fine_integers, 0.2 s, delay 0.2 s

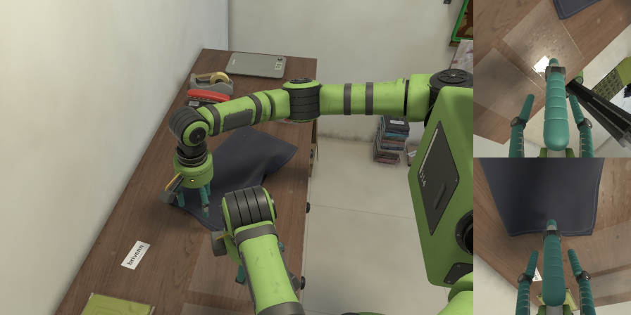R 575 -77 64, -2 -5 -100, -98 -18 2, 64. L 420 105 132, 0 -34 -94, -21 -92 33, 75. Camera 371 559 769, 13 -75 -65, -98 -18 1
57464,-7691,6354,23720,-19825,334,6444,42040,10503,13167,27795,-2895,484,7502

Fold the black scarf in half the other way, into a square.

57823,-7704,4024,23523,-20101,325,6947,42044,10498,13172,27793,-2892,491,7502
